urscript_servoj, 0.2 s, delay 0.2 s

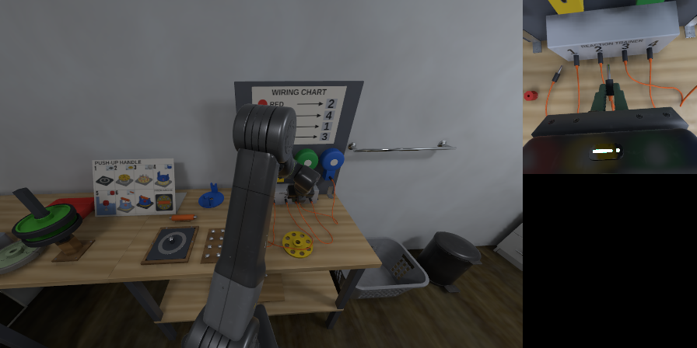R joints 43 37 84 23 34 -43, 479 -411 932, 48 -14 -87, -29 -96 0, 13. Torso joints 420. Base. Camera -85 -32 1484, 80 -29 -53, -34 -94 0
servoj([0.7584, 0.6371, 1.4703, 0.4045, 0.5985, -0.7531])
rq_move(225)
set_torso([0.420])
set_base([0.000, 0.000, 0.0000])

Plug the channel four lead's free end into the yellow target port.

servoj([0.6112, 0.6147, 1.3984, 0.2653, 0.6465, -0.4948])
rq_move(255)
